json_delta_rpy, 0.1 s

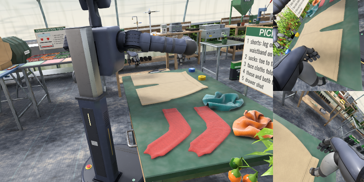R 615 -387 924, 0 0 -100, 92 40 0, 64, tips 15 7 125, 21 86 126, 4 86 125, -12 87 122, -28 89 109. L 516 7 927, 0 0 -100, 34 94 0, 64, tips 15 -7 124, 21 -86 125, 4 -86 125, -12 -87 122, -27 -89 109. Base. Camera -891 -662 1317, 84 39 -38, 39 -92 -9

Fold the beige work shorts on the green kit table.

{"right": {"grip": 0.67}, "left": {"position": {"x": -0.3, "y": -0.9, "z": -0.8}}}
